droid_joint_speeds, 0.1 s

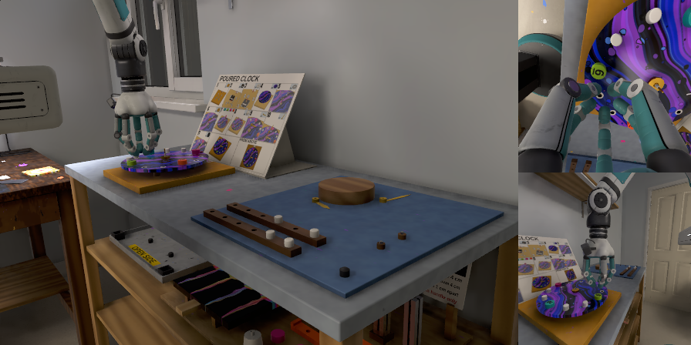R joints -43 41 103 0 36 82, 453 364 93, 0 0 -100, 78 -63 0, 26, tips 0 -21 147, 19 -6 146, 12 17 147, -12 16 147, -19 -7 147. Torso joints 803. Base. Camera 20 -708 295, 59 77 -24, 79 -61 -4

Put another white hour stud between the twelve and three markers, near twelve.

[0.48, -0.27, 0.58, 0.03, -0.33, -0.30, 0.84, 0.000, 0.000, 0.000, 0.000, 0.000, 0.000, 0.000, 0.000, 0.000, 0.000, 0.000, 0.000, 0.000, 0.000, 0.000, 0.000, 0.000, 0.000, 0.00]
